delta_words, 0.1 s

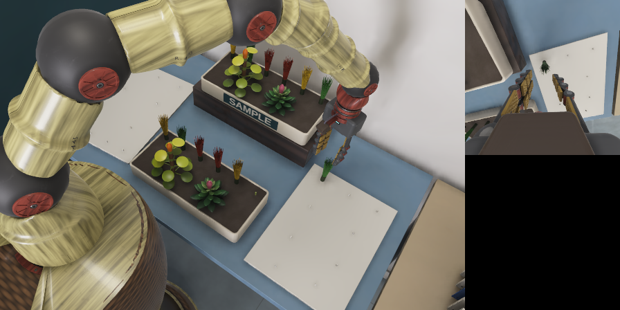R 296 899 648, -2 100 -1, 66 0 -75, 47. Base. Camera 1053, 3 82 58, 100 -3 0

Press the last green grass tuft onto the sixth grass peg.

R right 14 down 9 away 3 ccw 5 tipright 1
